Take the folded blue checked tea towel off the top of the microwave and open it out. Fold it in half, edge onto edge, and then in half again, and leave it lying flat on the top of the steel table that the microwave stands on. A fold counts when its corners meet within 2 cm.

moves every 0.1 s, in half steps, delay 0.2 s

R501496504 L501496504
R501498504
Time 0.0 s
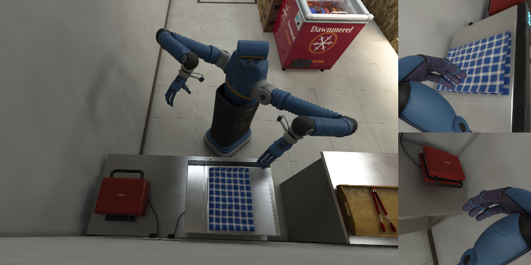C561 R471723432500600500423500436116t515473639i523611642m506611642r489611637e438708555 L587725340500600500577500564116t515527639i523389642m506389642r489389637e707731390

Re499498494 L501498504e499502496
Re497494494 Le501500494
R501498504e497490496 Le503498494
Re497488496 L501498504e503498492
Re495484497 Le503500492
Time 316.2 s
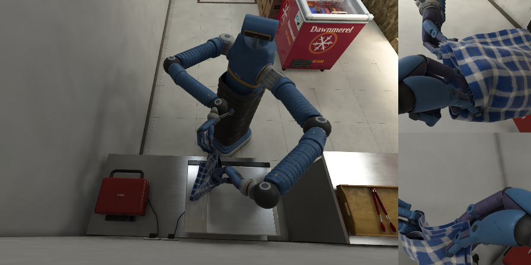C561 R512703338515537408412464470003t513528644i524545643m506547643r489543638e456715494 L515701299428569488518502402000t517462643i525449642m505457642r490465558e638692364

hold
hold
hold
R503496503
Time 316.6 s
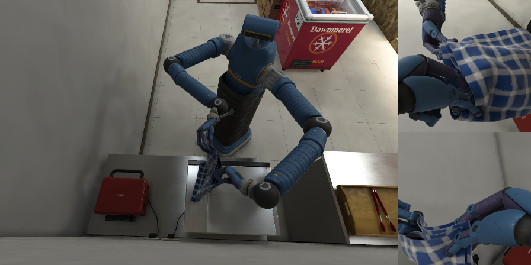C561 R511703339515537408412464471003t513528644i524545643m506547643r489543638e455715494 L514702299428569488518502402000t517462644i525449642m505457642r490465558e638692364

hold
hold
hold
hold
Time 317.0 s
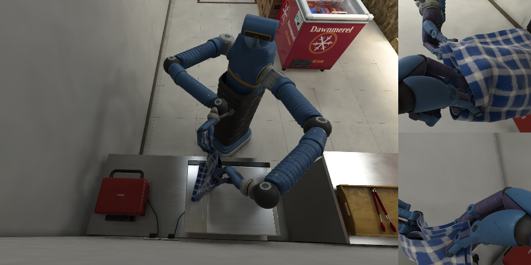C561 R512703338515537408412463471003t513528644i524545643m506547643r489543638e455715494 L515701299428569488518502402000t517462644i525449642m505457642r490465558e638692364

R483482506499498492500 L490482508506494498500
R466468506499496485500 L482466509509486496500
R450456508497494482500e486506514 L473456512514478497500
R443452508498494477500e488502513 L467452515516476496500
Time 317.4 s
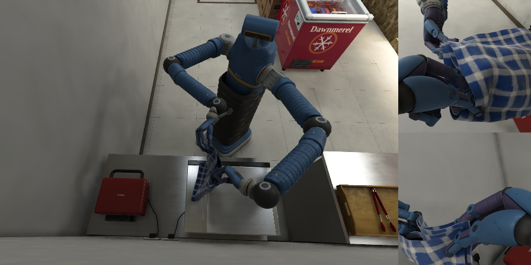C561 R510701338517536408411467470003t513528644i524545643m506547643r489543638e455715495 L514700299429570488521504402000t517462644i525449642m505457642r490465558e638691364

R436450507498494477500e488502513 L464452513515476499500
R433460504499494479500e489508511 L462458512515476499500
R429466503499496481500e489508511 L459468511513476501500
R424476503500496483500e489510511 L456478512511480502500
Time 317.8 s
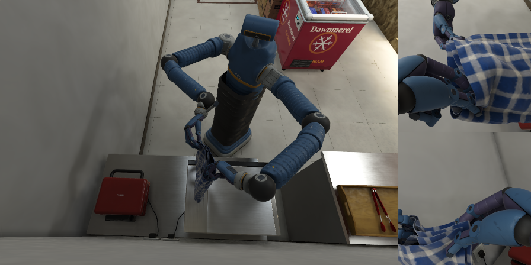C561 R497692339527532409408481466003t513528644i524545643m506547643r489543638e450716500 L506691301433573484538514409000t517462644i525449642m505457642r490465558e634687366

R423482501501496487500e491508510 L454484513510482505500i495517493
R422488502500498487500e492508507 L451488516508482505500
R422488503500498487500e492510507 L453490518508484505500
R422488503500498489500 L453488518508484505500
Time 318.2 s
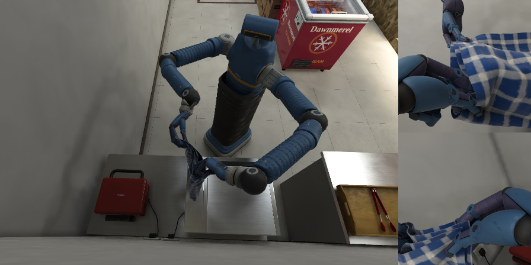C561 R481688338533529410407492463003t513528644i524545643m506547643r489543638e447716504 L496687302435573480551523417000t518462644i525449642m505457642r490465558e630684367

R423492499503498490500 L455492517508482505500
R423498493503496490500 L456500519511482507500
R425502488501496491500e507506489 L458506518512482510500
R424508486502496493500e510504486 L459510517513480512500
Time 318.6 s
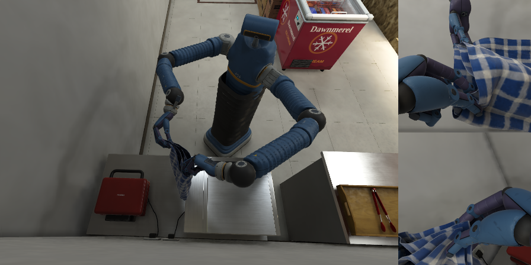C561 R465687338537527411408500461003t513528644i524545643m506547643r489543638e444718507 L486687305435573477560530426000t518462644i525449643m505458642r490465558e628682368

R427510482502494495500e515506477 L462514518513480512500
R427512482502494495500e519512471 L465516520512480515500
R429514482502496495500e523508464 L464518518512478515500
R433520480503496497500 L466524517511478513500
